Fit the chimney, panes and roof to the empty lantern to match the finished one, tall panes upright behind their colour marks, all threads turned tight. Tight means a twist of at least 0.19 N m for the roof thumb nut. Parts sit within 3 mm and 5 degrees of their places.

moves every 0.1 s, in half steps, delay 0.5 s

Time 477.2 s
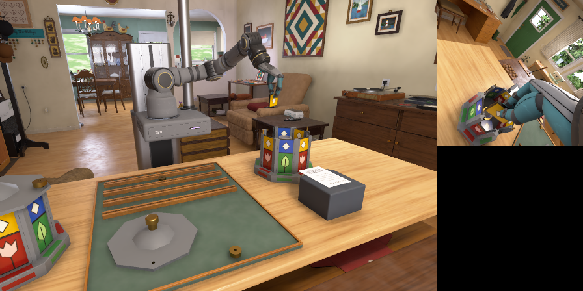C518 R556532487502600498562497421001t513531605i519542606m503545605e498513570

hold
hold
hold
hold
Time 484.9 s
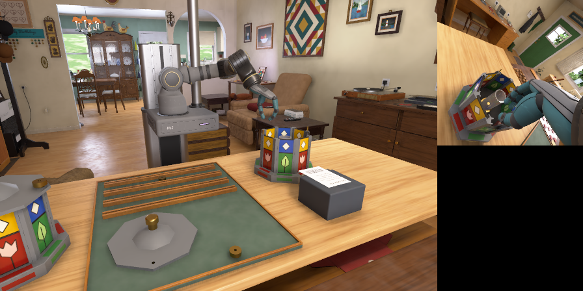C518 R546549470502600499583498444018t513524604i518555605m503554605e514510560

R493512490500480500500
R495518494500488500500
R496520497
R496516497
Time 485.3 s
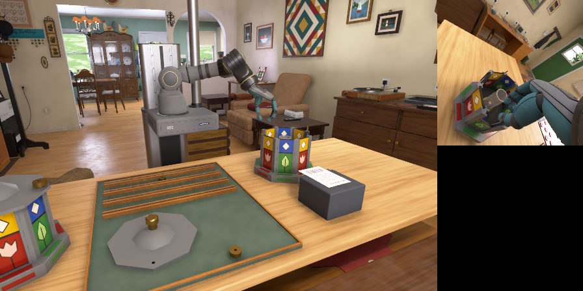C518 R543549467501600499595499467018t513524604i518555605m503554605e514508551

hold
hold
hold
hold
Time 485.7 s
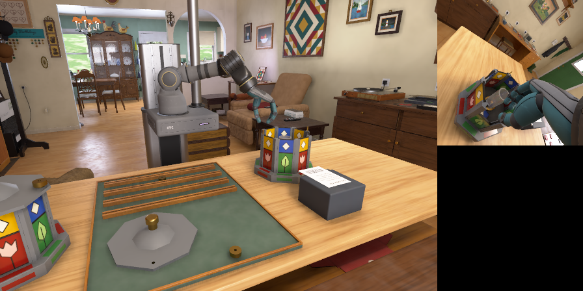C518 R542551466500600500598500480018t513524604i518555605m503554605e514508546

R498508501
R498518501
R499536503500502500500
R499552503
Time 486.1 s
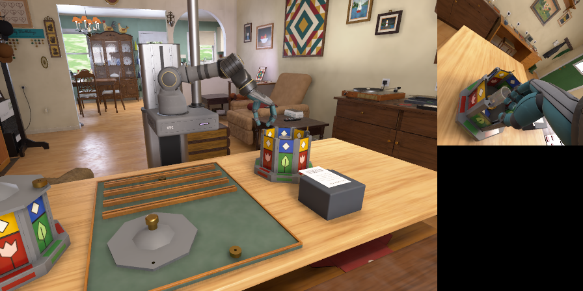C518 R542553465500600500598500481018t513524604i518555605m503554605e514509545

R499564503e505530504
R498568501t500502500i500499500m500498500e505536504
R498570501t500504500i500496500m500496500e504536503
R497566499m500496500
R497558499t500504500i500496500m500495500
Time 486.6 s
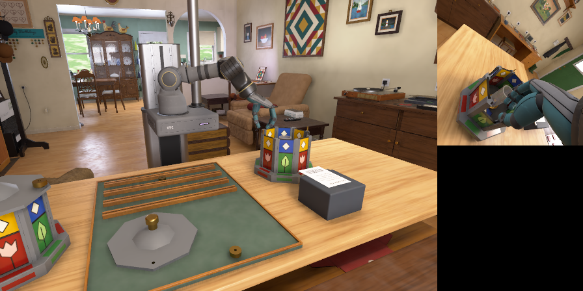C518 R542556466500600500598500480018t513524604i518555605m503554605e514510545

R497544499t500504500i500496500m500495500
R497526499t500504500i500496500m500495500
Rt500504500i500496500m500495500
R497504499t500504500i500496500m501500500
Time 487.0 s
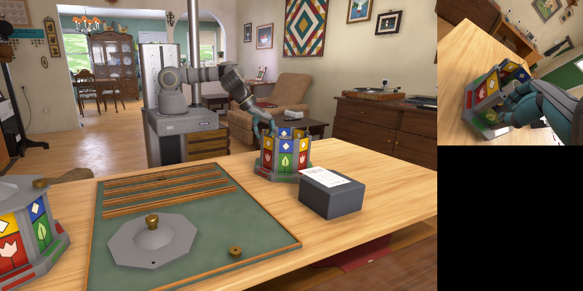C518 R542566466500600500598500480014t513526604i518553605m503552605e515514546

Rt500504500i500496500
Rt500502499i499499499m500497499
Rt501506498i499496498m500495498
Rt501510496i499493497m500493498
